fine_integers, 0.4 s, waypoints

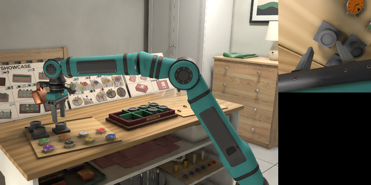R 898 220 72, 0 0 -100, -19 98 0, 59. Base. Camera 47 1175 485, 42 -88 -23, -90 -43 1
89840,21965,7234,-3028,31254,-58,5883,0,0,0

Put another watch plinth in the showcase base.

88318,22651,7180,-3143,31262,66,5883,33,27,-2
